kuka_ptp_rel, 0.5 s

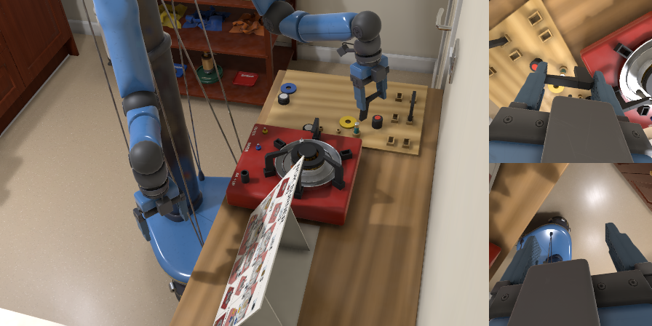R joints 40 11 103 0 -111 -20, 402 -487 146, 4 -3 -100, -34 -94 2, 94. L joints -8 30 84 0 -104 -12, 628 134 198, 16 -3 -99, -35 -94 -3, 63. Torso joints 838. Base. Camera 1167 -1031 1259, -46 52 -71, 80 60 -8

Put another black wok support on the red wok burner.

R: PTP_REL {A1 0.00, A2 0.04, A3 -0.10, A4 0.00, A5 0.04, A6 0.00}
L: PTP_REL {A1 -10.55, A2 -9.60, A3 20.29, A4 8.76, A5 -6.45, A6 -30.63}
L: GRIP(53.6)
